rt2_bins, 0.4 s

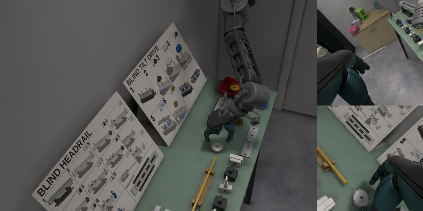R 640 -404 873, -1 0 -100, 17 -99 0, 33, tips 15 13 124, 15 80 125, 7 44 74, -10 40 66. L 457 -51 1116, 0 0 -100, -100 0 0, 96, tips 15 12 123, 21 -106 124, 4 -106 125, -13 -107 122. Camera 1472 -329 1796, -70 -24 -67, -25 96 -8

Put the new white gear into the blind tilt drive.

0 129 128 126 128 127 128 166 128 128 128 128 128 128 128 128 128 128 128 128 128 128 128 128 128 128 0 128 128 128 128 128 128 128 128 128 128 128 128
